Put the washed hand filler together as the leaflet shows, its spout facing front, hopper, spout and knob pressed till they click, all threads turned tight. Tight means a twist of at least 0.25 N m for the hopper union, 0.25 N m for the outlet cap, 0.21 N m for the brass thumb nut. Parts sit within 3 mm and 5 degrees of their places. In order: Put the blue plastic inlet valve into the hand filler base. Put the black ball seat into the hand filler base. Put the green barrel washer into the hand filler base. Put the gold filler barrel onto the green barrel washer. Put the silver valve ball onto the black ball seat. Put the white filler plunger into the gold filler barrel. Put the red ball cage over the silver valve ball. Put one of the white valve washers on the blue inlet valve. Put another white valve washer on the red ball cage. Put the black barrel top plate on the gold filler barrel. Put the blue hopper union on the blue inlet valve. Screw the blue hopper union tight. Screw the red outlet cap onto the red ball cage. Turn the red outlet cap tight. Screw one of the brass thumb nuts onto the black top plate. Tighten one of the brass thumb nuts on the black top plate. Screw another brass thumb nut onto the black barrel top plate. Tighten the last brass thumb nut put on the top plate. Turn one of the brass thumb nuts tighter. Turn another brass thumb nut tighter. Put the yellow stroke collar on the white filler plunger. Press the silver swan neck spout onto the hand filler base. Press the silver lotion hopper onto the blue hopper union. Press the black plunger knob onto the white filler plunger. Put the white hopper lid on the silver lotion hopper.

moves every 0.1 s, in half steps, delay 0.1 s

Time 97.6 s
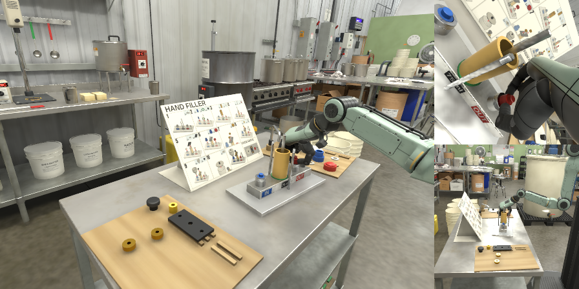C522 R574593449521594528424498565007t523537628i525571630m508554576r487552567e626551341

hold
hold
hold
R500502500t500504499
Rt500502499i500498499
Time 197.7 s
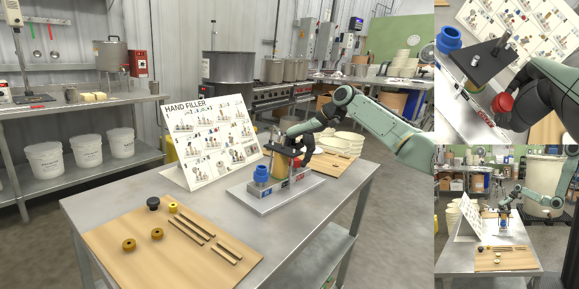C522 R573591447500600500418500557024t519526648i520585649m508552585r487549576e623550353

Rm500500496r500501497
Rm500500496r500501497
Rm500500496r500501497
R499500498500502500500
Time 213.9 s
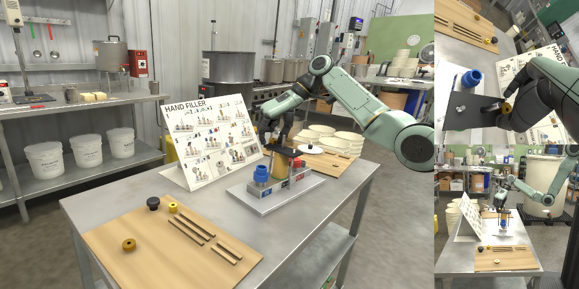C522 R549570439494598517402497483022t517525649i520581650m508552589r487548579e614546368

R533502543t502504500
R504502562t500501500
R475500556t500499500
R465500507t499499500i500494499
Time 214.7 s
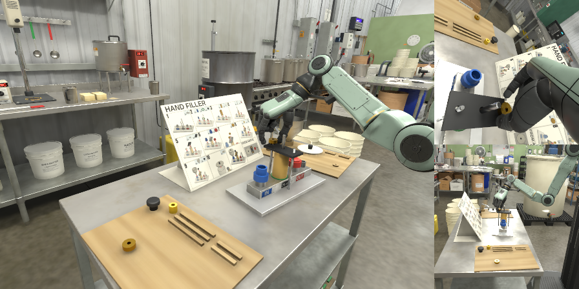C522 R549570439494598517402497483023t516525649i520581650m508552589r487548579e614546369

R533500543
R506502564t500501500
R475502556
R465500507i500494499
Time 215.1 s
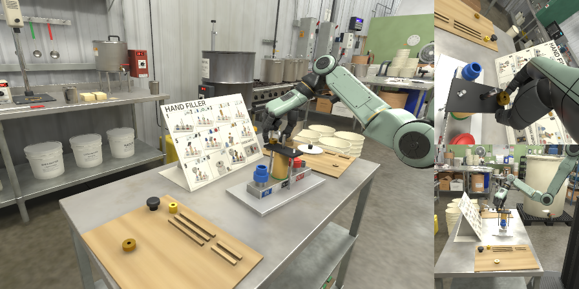C522 R552570446493598517402496482018t520532649i520584650m508552589r487548579e615545371

R466498455i500498500
R495498433
R524498442
R534500491t506510499
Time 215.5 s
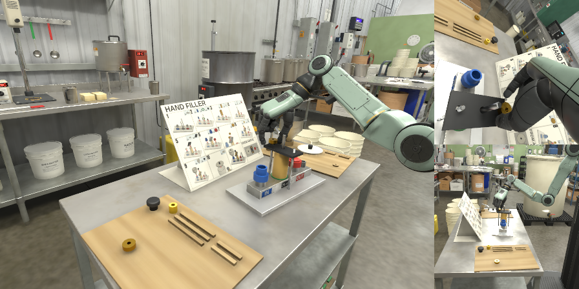C522 R549570439494598517402497483022t517526649i520581650m508552589r487548579e614546369

R533502543t502504500
R506502564t500501500
R478500562t499499500
R479500536i500494499
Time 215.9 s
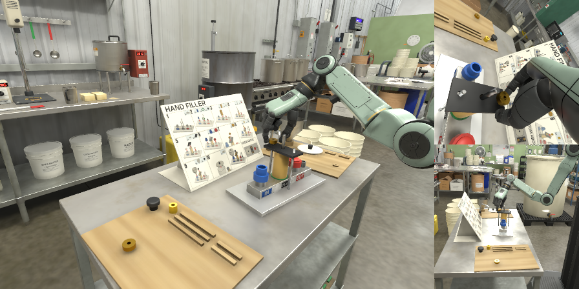C522 R552570446493598517402496482017t520532649i520584651m508552589r487548579e615545371

hold
Ri500499500
R501498497
R498500497
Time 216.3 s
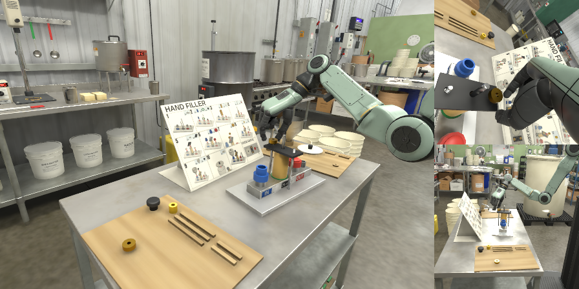C522 R550570449494598517402496483016t519531649i520581650m508552589r487548579e613544375

R485502474
R473500446i499500500
R496498438
R523500445
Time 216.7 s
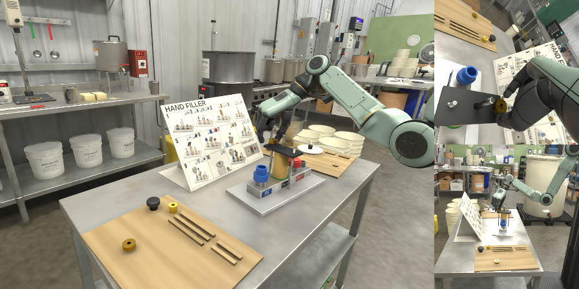C522 R547570442494598517402497483025t513523649i520581650m508552589r487548579e613545371

R536500490t507510499
R534500542t503504499
R507500566t500501500
R476502558t499499500
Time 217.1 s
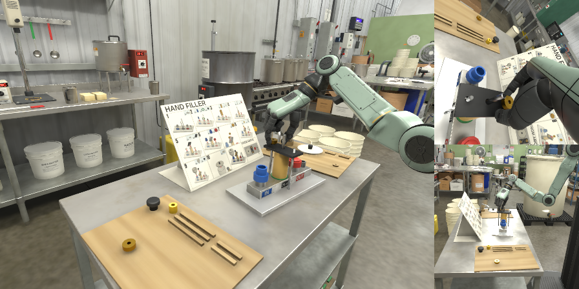C522 R553570442493598517402496482018t520532648i520586651m508552589r487548579e616546368

R464502510
R466498455i500498499
R495496433
R525498444t504505500
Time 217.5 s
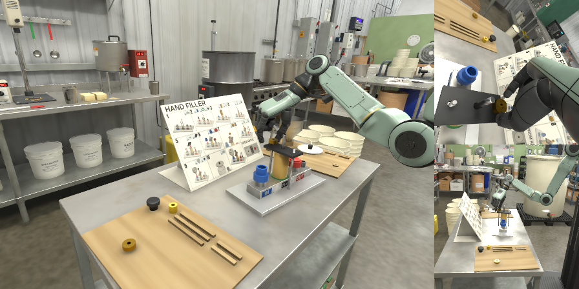C522 R548570444494598516402497483021t516527649i520581650m508552589r487548579e613545371

R535500493t506510499
R534502545t502504499i500501500
R504502565t500501500
R475500556i500497500
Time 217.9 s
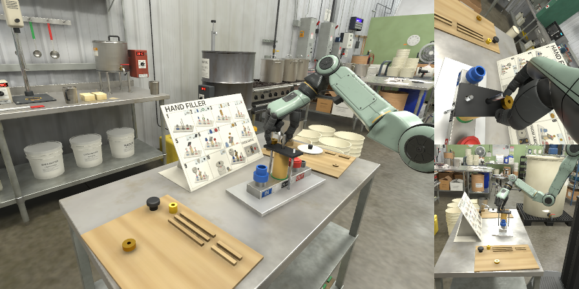C522 R554570441493598517402496482017t520532648i520584650m508552589r487548579e616546368

R465500507t499499500i500494499
R466498455i500498500
R496498435
R525498444
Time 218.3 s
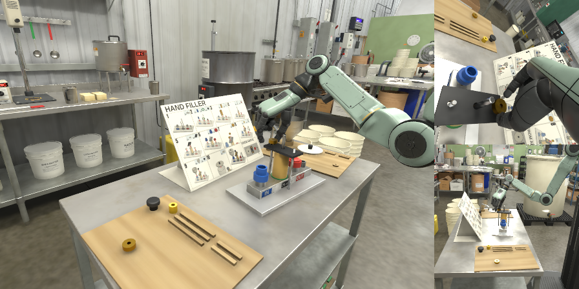C522 R548570443494598517402497483024t513524649i520581650m508552589r487548579e613545371

R536500490t507509500
R533502543t503504500
R504502565t501501500
R475500556t499499500
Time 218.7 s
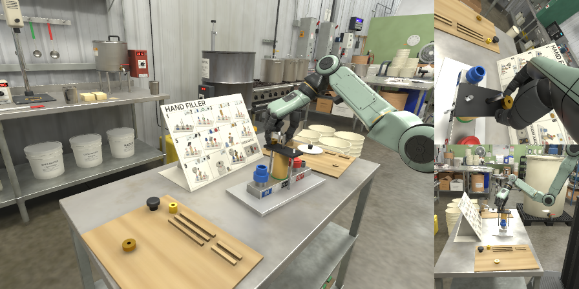C522 R553570443493598517402496482019t521532649i520587651m508552589r487548579e616546368

R465500507t499499500i500494499
R466498455
R495498433i499500500
R524500442
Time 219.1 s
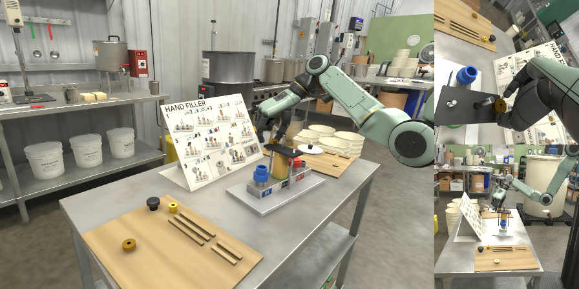C522 R548570442494598517402497483024t514523649i520581650m508552589r487548579e613545371

R537500492t506510499
R534500545t502504500
R504502565t500501500
R475502556
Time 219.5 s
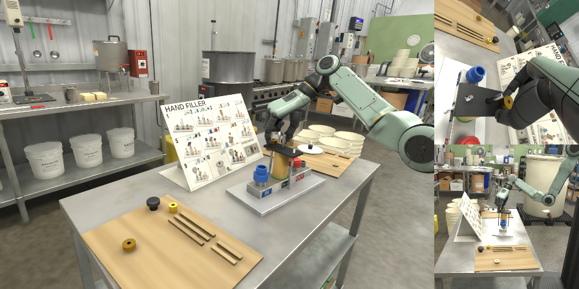C522 R553570443493598517402496482019t520532649i520587651m508552589r487548579e616546368

R465500507i501494499
R466498455t500499500
R493498434i500499500
R524498442
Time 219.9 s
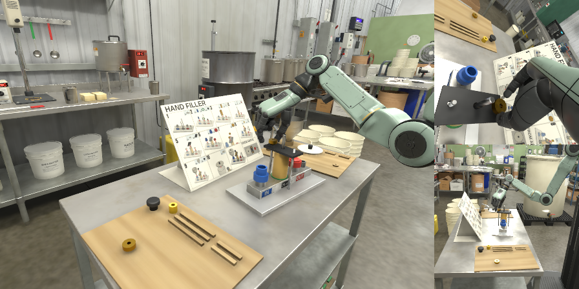C522 R548570443494598517402497483024t513524649i520581650m508552589r487548579e613545371

R536500490t506510499
R533502543
R504502565t500501500
R475500556
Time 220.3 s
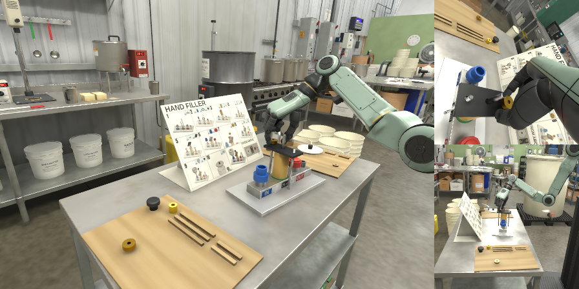C522 R553570443493598517402496482018t520532648i520587651m508552589r487548579e616546368

R465500507i500494499
R468500454i500498500
R495498433
R524498442
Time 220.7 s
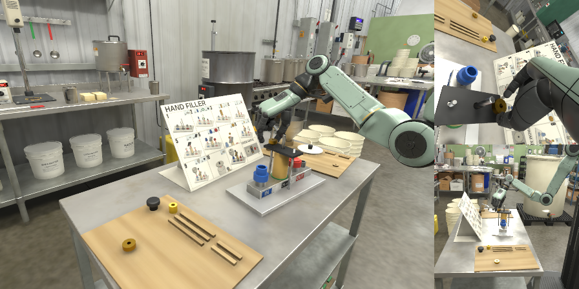C522 R548570442494598517402497483024t513524649i520581650m508552589r487548579e613545371

R535500493t507509499
R534502545t502504499
R504502565t500501500
R478500562t499499500
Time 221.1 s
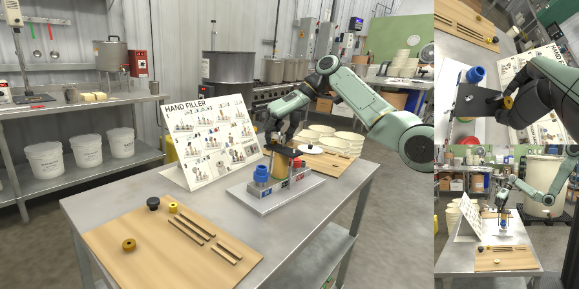C522 R553570443493598517402496482019t520532648i520587651m508552589r487548579e616546368

R481500535i500494498
R493498509i500499499
hold
hold
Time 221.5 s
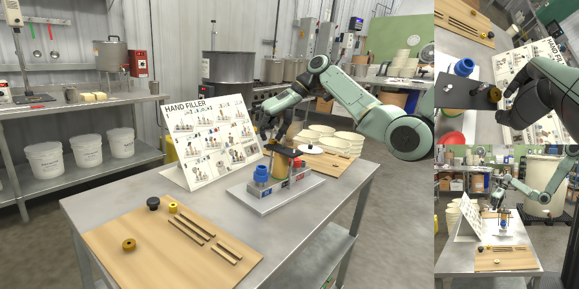C522 R550570449494598516402496483017t520531649i520581650m508552589r487548579e613544375

R481502472
R469502444
R495500436
R523500445t505505500
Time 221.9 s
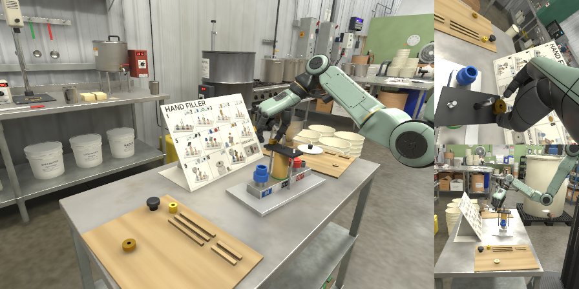C522 R547570442494598517402497483025t513523649i520581650m508552589r487548579e613545371

R536500490t507510499
R534500542
R506502564t500501500
R476502558
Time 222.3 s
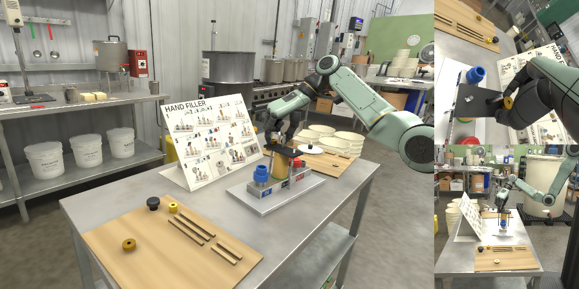C522 R553570442493598517402496482018t521532648i520586650m508552589r487548579e616546368

R464500510i500494499
R466498455i499498500
R495498433i500499500
R524498442
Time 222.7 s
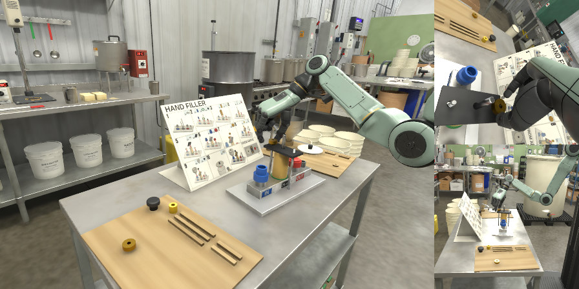C522 R547570442494598517402497483025t513523649i520581650m508552589r487548579e613545371

R534500491t506510499
R533502543t502504499
R504502565t500501500
R475500556t499499500
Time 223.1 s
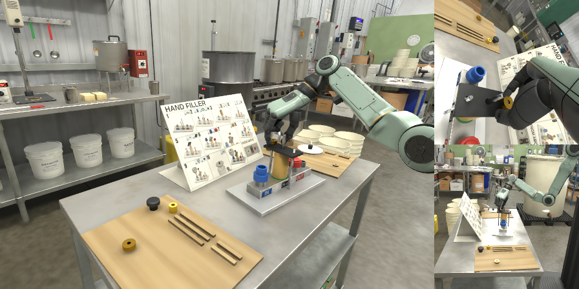C522 R553570443493598517402496482018t520532648i520586650m508552589r487548579e616546368

R465500507
R466498455
R495498433
R524498442t505505500
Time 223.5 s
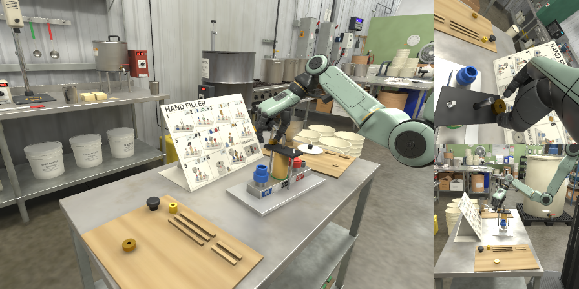C522 R547570443494598517402497483025t513523649i521581650m508552589r487548579e613545371

R536500490t508510499
R533502543t503505499
R504502565t500501500
R475500556t499499500
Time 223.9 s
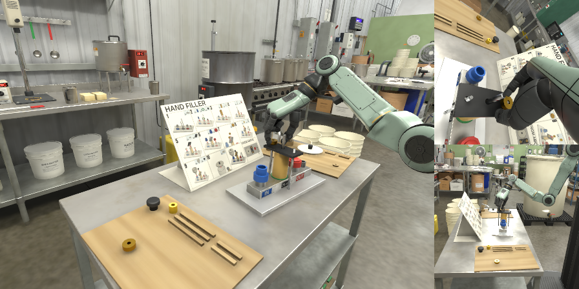C522 R553570443493598517402496482018t521532648i521586650m508552589r487548579e616546368

R465500507
R466498455
R495498433
R524498442
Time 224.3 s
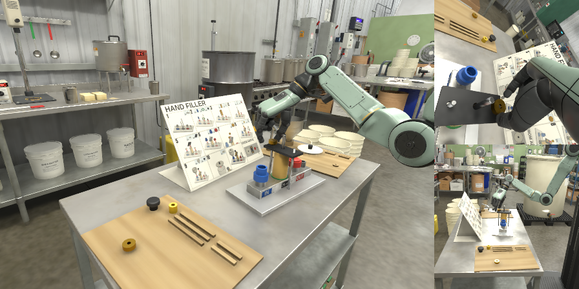C522 R547570443494598517402497483025t513523649i521581650m508552589r487548579e613545371

R536500490t507510499
R533502543t502505500
R504502565t500501500
R475500556
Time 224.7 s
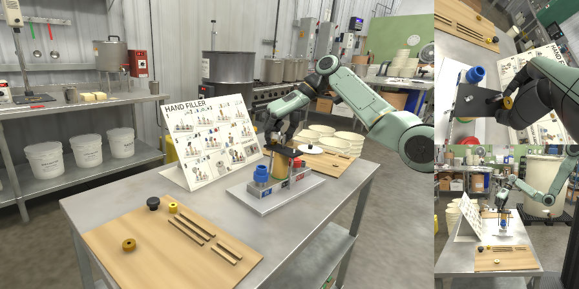C522 R553570441493598517402496482017t520532648i521583650m508552589r487548579e616546368

R465500507
R468498454
R495498433
R521500441
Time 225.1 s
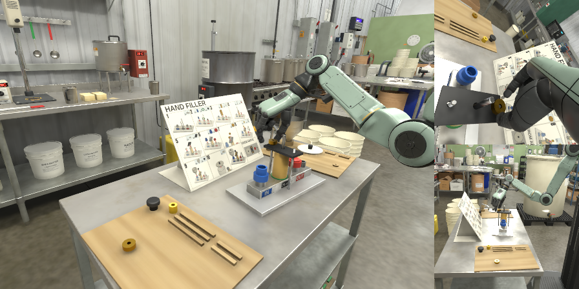C522 R548570443494598517402497483024t513524649i521581650m508552589r487548579e613545371

R518500487t507510499
R506500534t502504500
R499502538t500501500
R499502517t499499500
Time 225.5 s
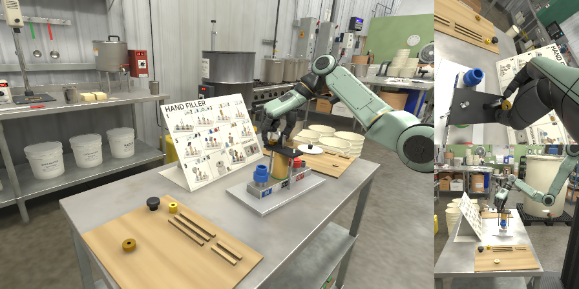C522 R550570442493598517402496483016t520531649i521581650m508552589r487548579e615546368

Rt499500500
hold
hold
hold
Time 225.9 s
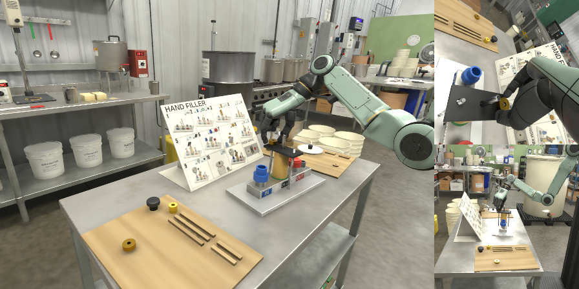C522 R550570442493598517402496483017t519531649i521581650m508552589r487548579e614546370

hold
hold
R500500500
hold
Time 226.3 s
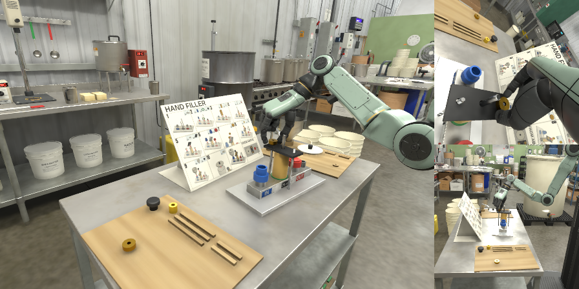C522 R550570443493598517402496483017t519531649i521581650m508552589r487548579e614546370

hold
R500480500t500496500i499504500
R497460499t500493500i499508500
R488444495500502500500t500492500i499508500
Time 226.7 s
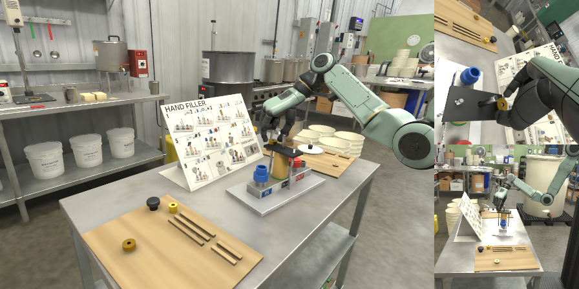C522 R550567443493598517402496483020t519529649i520583650m508552589r487548579e614546370

R477438488500504500500
R449450477500510500500
R424470466499516498500
R415498455499516498500
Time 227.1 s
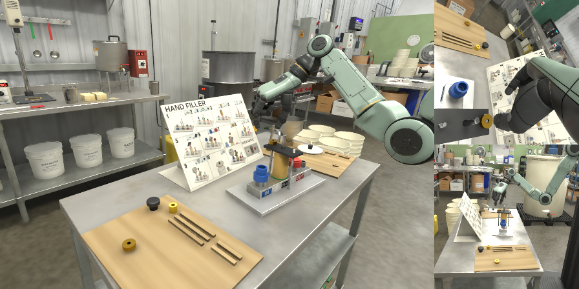C522 R542556439495598517401497488030t519522649i520590650m508552589r487548579e610544373

R415520450500516500500
R417532447500518500500
R419534446501518502500
R422536446501518502500
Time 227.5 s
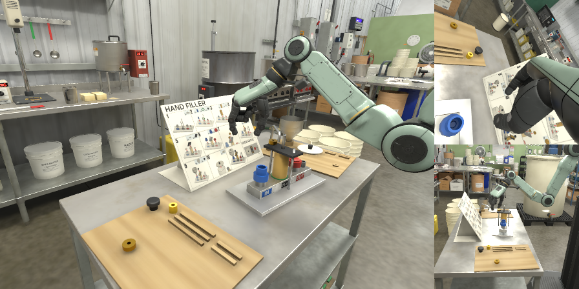C522 R526559429498599517400498500030t519522649i520590650m508552589r487548579e605545367

R422536446500518500500
R421536445501516502500
R420536443501516502500
R422536444500516500500
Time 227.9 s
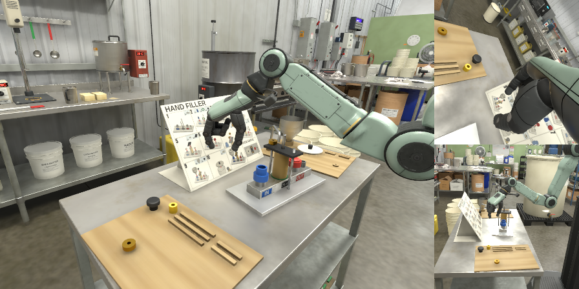C522 R508567417501598517401499514030t519522649i520590650m508552589r487548579e601545360

R424534443501516502500
R425536440501516502500
R425536440500514500500
R427536439500514500500
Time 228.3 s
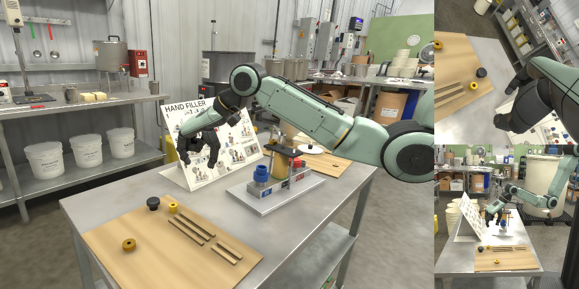C522 R489575403504598517404499528030t519522649i520590650m508552589r487548579e594544356

R429536435501514502500
R432536433501512502500
R433534430500512500500
R437536428500512500500
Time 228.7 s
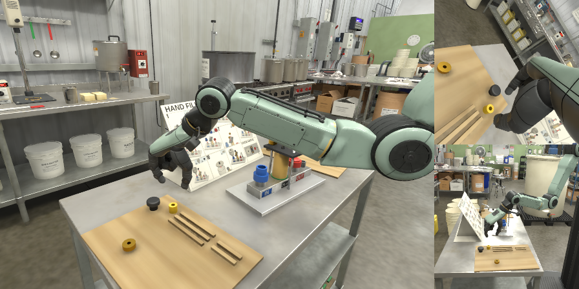C522 R474583388506598516407500537030t519522649i520590650m508552589r487548579e584541352

R440536426501512502500
R443536424501512502500
R447534422498510501500
R458534429498508501500
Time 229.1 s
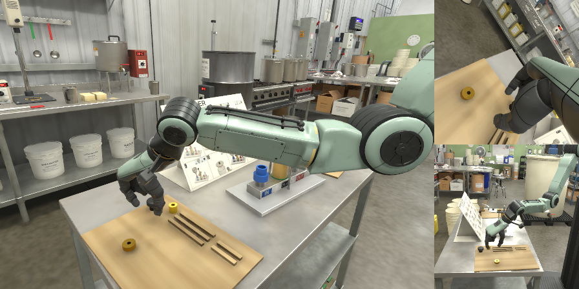C522 R460591371508598516411500546030t519522649i520590650m508552589r487548579e572535346

R468534442500508500500
R480534463
R492532482499502503500
R499520494
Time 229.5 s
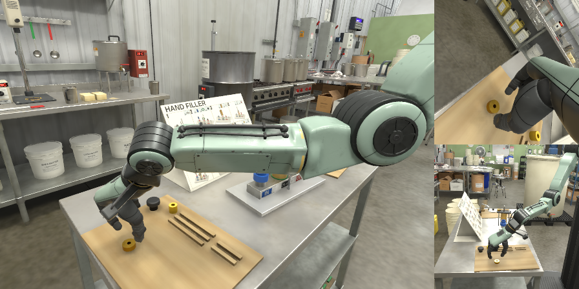C522 R454598360509598515414500550030t519522649i520590650m508552589r487548579e563528340

R500506500
R501500502500500500500
hold
R500502500t500503500i500499500
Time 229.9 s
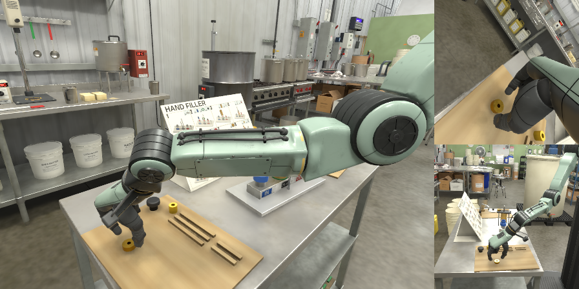C522 R454600360508598515414500551030t519522649i520590650m508552589r487548579e563528340

R500514500t500507500i500495500
R502524499499500498500t500506500
R503526501t500505500i500495500
R503520501t500504500i500495500
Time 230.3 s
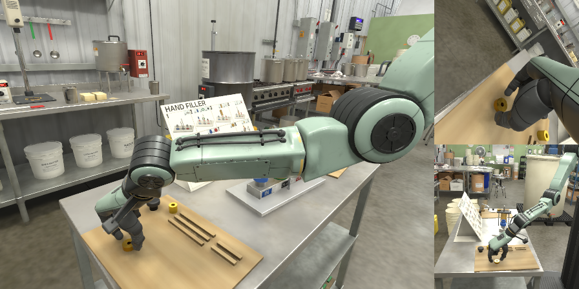C522 R454604360509598515414501551022t519528649i520586650m508552589r487548579e562527340

R500510500t500504500i500495500
Rt500504500i501495500
Rt500504500i501495500
Rt500504500i501494500
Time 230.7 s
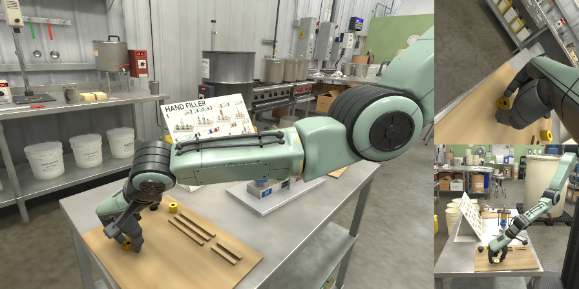C522 R454605360509598515414500551016t520533649i520582650m508552589r487548579e561527340

Rt500504500i501494500
Rt500501500i501494500
Rt500502499i500496499
Rt501506498i501492498m500500498r500500498
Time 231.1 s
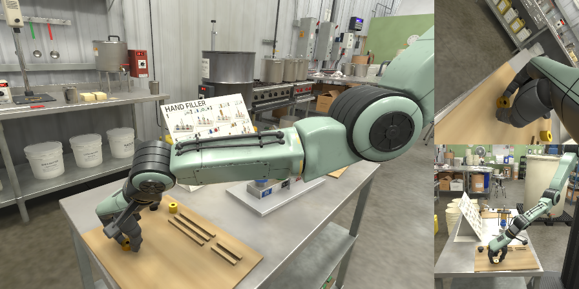C522 R454605360509598515414500551012t519535649i521579651m508552589r487548579e561527340

Rt501511497i501489497m500500496r500500496
hold
Ri502489497m500500496r500500496
Rt501510498m500500496r500500497
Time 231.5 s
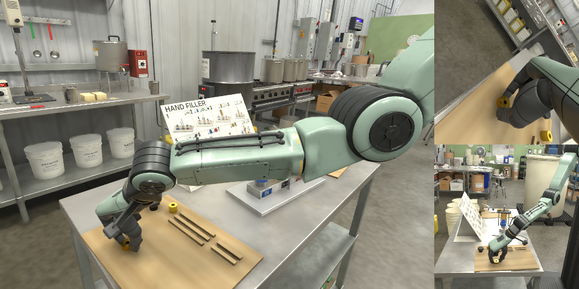C522 R454605360509598515414500551010t520536648i520578650m508552585r487548576e561527340

R503500498m500500496r500500497
R503486498m500500496r500501497
R504466500500498500500
R515448502500496500500t501507498i501493498m500500496r500501497
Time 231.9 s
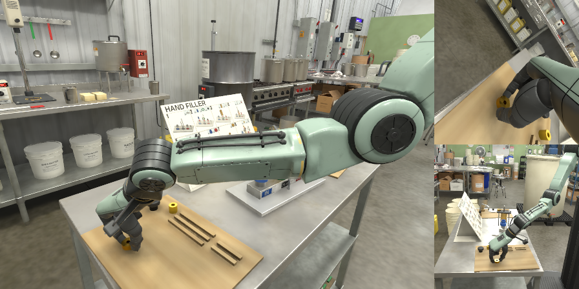C522 R455604360509598515414500551011t519536649i521578650m508553581r487549572e562528340

R532440502500494500500m500501497r500501498
R548448502500490500500t501508498r500501498
R559464502499488498500t501509498i500491498m500501499r500502498
R567472507499486498500t502510498i501490498
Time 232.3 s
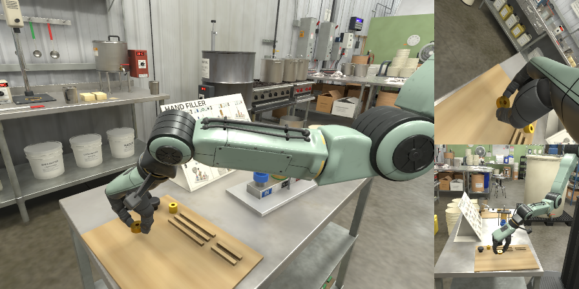C522 R463592360507599515411499545011t519535648i521578650m508554577r487551569e572535340

R576470515501482497500t501511498
R586468523501480497500
R586466535499480498500
R584466548499480498500
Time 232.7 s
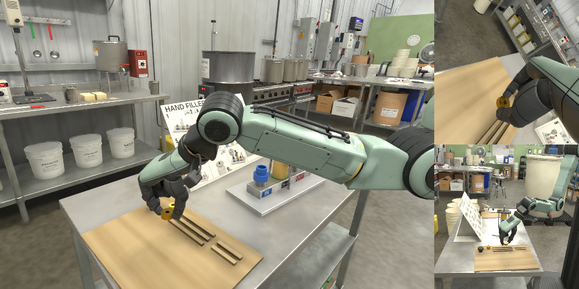C522 R480585364505598517405500532011t519536649i521578650m508554576r487552567e589544342

R578466556499480498500
R573466564499482498500
R567466570499484498500
R566466572501484497500
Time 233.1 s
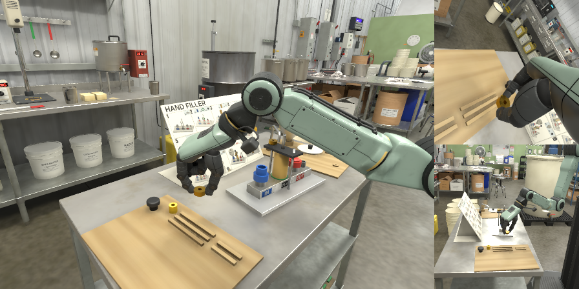C522 R496577376503599516402500518011t519536649i521578650m508554576r487552567e603548346

R565464575502486499500
R565466575500488500500
R566466572499488498500
R568466571501488497500
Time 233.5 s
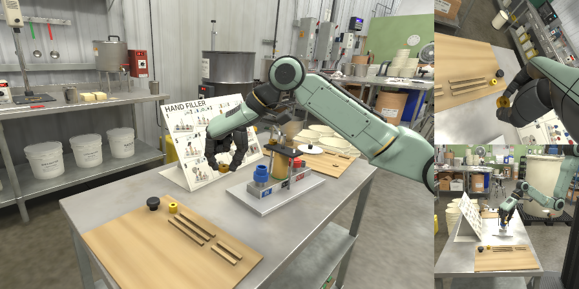C522 R510569392500599517400499507011t519536649i521578650m508554576r487552567e609549349

R570466570501488497500
R572464567499488498500
R574464563499490498500
R577464559501490497500
